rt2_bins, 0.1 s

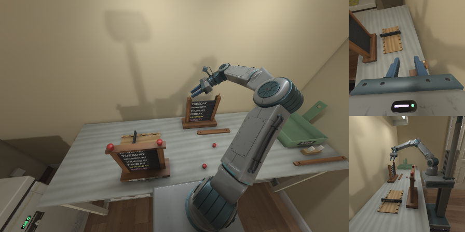R 622 -72 366, 12 74 -66, 99 -16 0, 37. Base. Camera 4 138 799, 70 -10 -71, -14 -99 0

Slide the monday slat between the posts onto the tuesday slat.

0 117 143 131 127 128 123 169 128 128 128
